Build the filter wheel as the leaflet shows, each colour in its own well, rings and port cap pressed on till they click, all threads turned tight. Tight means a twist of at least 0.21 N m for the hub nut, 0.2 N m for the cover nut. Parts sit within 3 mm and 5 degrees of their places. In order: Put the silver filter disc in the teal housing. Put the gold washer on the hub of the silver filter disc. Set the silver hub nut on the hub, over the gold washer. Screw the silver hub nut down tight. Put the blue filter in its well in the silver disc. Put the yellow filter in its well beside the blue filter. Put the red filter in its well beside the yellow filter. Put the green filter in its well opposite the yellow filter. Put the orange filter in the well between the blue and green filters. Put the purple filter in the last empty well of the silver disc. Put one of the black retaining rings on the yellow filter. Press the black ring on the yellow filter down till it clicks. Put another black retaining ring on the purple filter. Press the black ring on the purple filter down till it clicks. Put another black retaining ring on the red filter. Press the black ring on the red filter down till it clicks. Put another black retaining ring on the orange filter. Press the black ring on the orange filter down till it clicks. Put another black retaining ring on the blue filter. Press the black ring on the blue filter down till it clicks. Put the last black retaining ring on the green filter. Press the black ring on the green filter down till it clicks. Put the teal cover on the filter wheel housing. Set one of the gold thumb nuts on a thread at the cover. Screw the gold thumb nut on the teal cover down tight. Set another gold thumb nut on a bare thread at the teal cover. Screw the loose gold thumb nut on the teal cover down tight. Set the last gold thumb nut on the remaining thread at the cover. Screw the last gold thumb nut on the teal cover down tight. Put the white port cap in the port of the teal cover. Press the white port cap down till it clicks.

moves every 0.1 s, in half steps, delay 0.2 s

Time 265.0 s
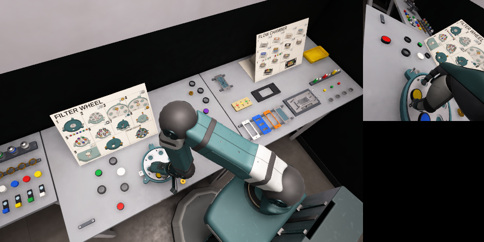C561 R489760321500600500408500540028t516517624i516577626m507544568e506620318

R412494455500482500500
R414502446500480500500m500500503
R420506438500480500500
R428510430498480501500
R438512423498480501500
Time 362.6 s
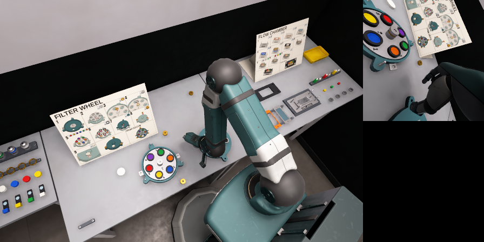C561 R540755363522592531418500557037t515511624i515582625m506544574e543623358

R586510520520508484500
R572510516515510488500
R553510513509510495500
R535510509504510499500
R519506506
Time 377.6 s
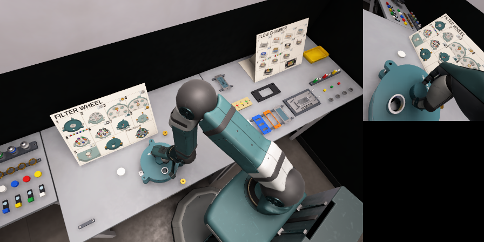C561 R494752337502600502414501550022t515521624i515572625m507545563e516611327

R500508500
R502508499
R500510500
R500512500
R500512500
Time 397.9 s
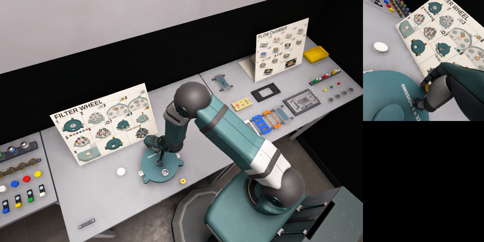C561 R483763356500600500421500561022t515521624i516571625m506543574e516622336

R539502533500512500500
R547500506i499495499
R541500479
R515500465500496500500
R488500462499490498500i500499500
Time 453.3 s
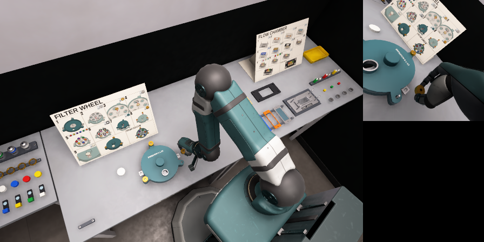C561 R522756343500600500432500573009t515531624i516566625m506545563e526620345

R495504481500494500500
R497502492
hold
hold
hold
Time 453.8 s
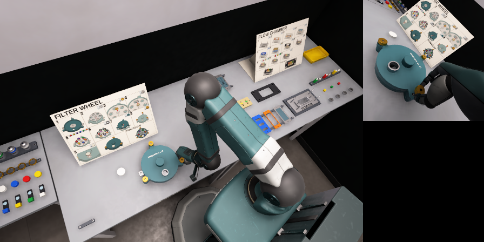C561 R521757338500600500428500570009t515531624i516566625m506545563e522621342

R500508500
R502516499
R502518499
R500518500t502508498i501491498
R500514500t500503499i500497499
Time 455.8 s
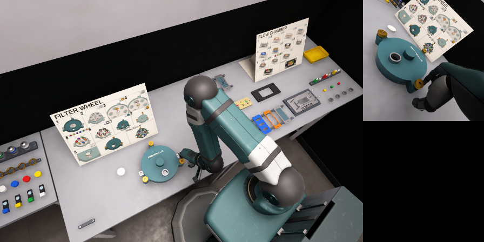C561 R529762336500600500432500573025t515521624i514576625m506544574e523630347

R493502462500488500500i501494500
R474502469500484500500i502495500
R463502479499484498500
R459502504i501502501
R466500523i500503500
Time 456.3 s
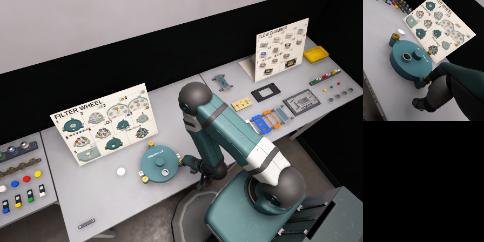C561 R526762329500600500425500566021t515521624i516569625m506544574e517632342

R489498529500506500500
R511500530500512500500
R525500529500514500500i498502500
R536500523500514500500
R540500500500510500500i498495500
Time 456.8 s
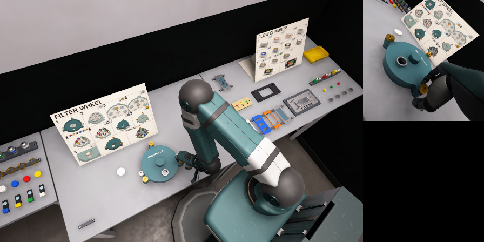C561 R524762336500600500429500570025t515521624i516577626m506544574e521629344

R536500476
R516500467500496500500i500495500
R493502464500488500500i501493499
R474502469500484500500i501495499
R462502478500484500500i501499500
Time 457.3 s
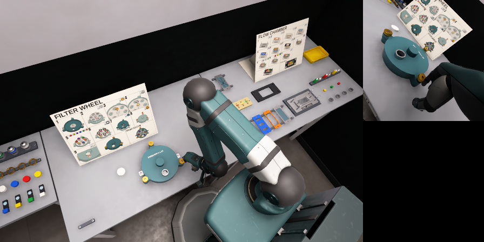C561 R530762332500600500430500571022t515521624i514570625m506544574e521633346

R460500502500490500500i501503500
R466500523i500503500
R488500532500506500500i500503500
R511500530500512500500
R527500528500514500500i499502501
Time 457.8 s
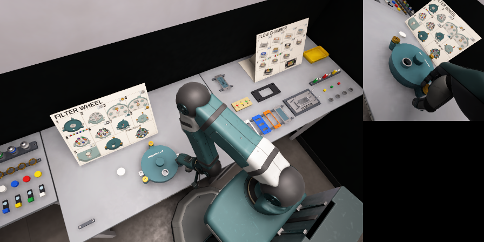C561 R522762334500600500427500568023t515521624i516573625m506544574e518629342

R536500523500514500500
R540500500500510500500i499495500
R536500476
R515500465499494498500i500495499
R493500464499486498500i500494499
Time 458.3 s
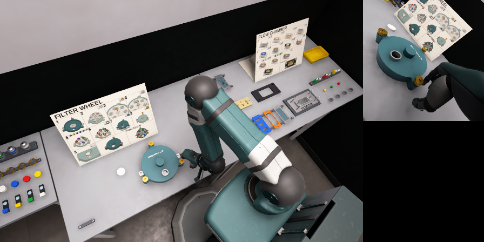C561 R530762334500600500432500573024t515521624i514576626m506544574e523632348

R474502469500484500500i501496499
R462502478500484500500i501500500
R460502502
R466500523i500503501
R487500530500506500500i500503501
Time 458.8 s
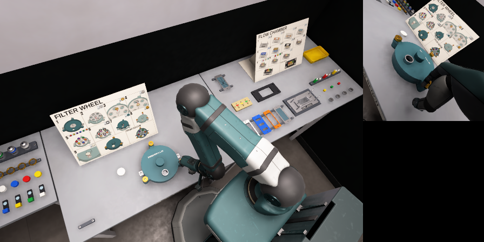C561 R524762330500600500424500566021t515521624i515570625m506544574e517631341

R511500530500512500500
R525500529500516500500i499503500
R536500523500516500500
R540500500i499496499
R536500476i499495499
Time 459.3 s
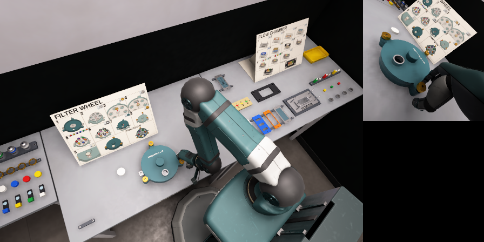C561 R527762337500600500432500573024t515521624i515576626m506544574e523630346

R515500465500496500500i500495499
R493500464500488500500i501494499
R476502468500482500500i501495500
R462502478499482498500
R458502502i500502501
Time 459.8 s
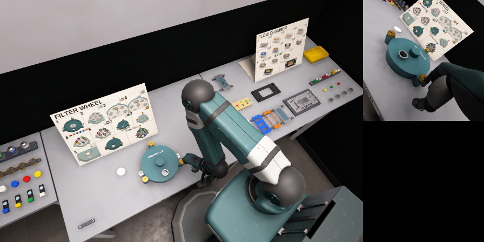C561 R528762330500600500427500569021t515520624i515568624m506544574e519633344

R466502523500498500500i500503501
R488500532501506502500
R511498530500512500500i500504500
R525500529500514500500
R536500523500514500500
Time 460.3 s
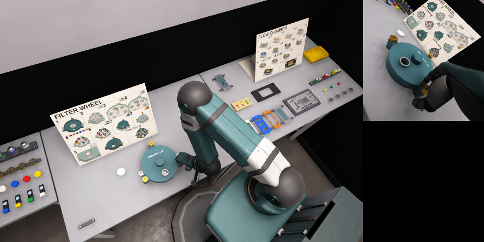C561 R522762335500600500427500568024t515521624i516575626m506544574e519629343

R540500500500510500500
R536500476i499495500
R515500465500496500500i500495500
R493500464500488500500i501493500
R476502468500484500500
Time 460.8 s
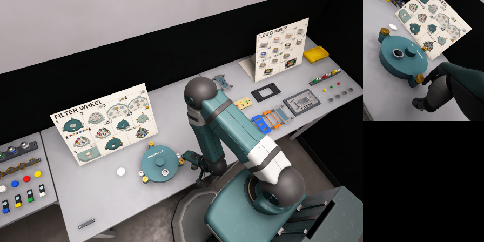C561 R530762333500600500431500572023t515521624i514573625m506544574e522633347

R461502476499482498500i501499500
R458502500i501502500
R466500523500498500500i500503500
R488498532500506500500
R513500529500512500500i499503500
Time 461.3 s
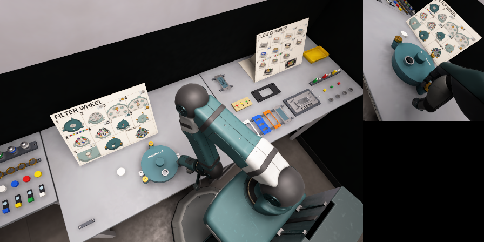C561 R522763332500600500425500566022t515521624i516570625m506544574e517630341

R525500529500514500500
R534500524500514500500
R540500500500510500500i499495500
R536500476i500495500
R515502465500496500500
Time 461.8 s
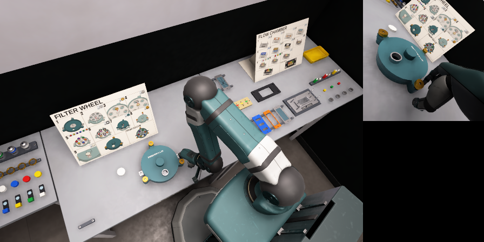C561 R528762337500600500432500573024t515521624i514576625m506544574e523631347

R491502465500488500500i501496500
R476500468500484500500
R465502479500484500500
R458502502500490500500
R466500523i500502500
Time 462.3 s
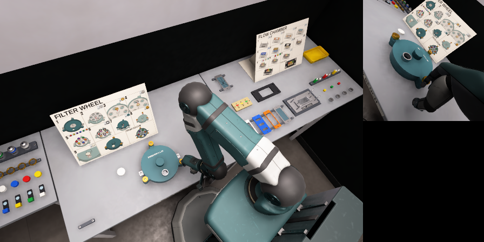C561 R525763329500600500425500566022t515520624i515570626m506544574e517633342

R488498532500506500500i500502500
R511500530500512500500i500504500
R520500527500512500500
R520500525500510500500i498499499
R499500515500502500500i498496499
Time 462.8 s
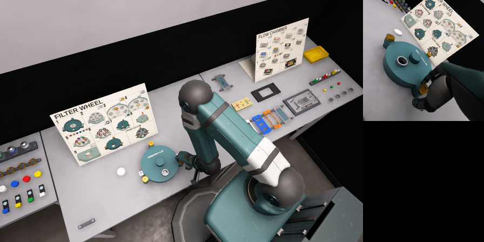C561 R523763336500600500429500570025t515521624i516577626m506544574e521630344

R479500506500496500500i499496500
R480500503i500498500
R492500501499498498500
hold
hold
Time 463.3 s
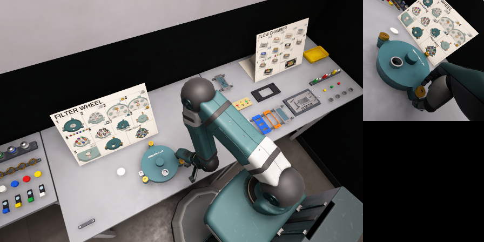C561 R521763338500600500428500570023t515520624i515573625m506544574e521628344

hold
R511500494500502500500
R524500491500504500500
R529500498500506500500
R529500504500510500500
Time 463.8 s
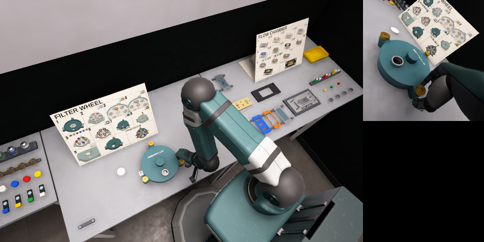C561 R524763337500600500429500571024t515520624i515575625m506544574e521629345

R533500492
R534500475i501496500
R515500465500494500500i501496500
R491500465500488500500
R475502471500484500500i502497500
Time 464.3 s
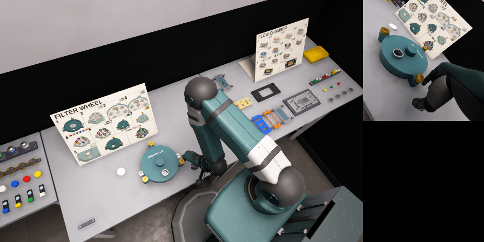C561 R530762333500600500431500573023t515520624i514573625m506544574e522633347

R463502481500484500500
R459502504500490500500i501503501
R466500523500498500500i499503500
R487498530500506500500
R513500531500512500500i499503500
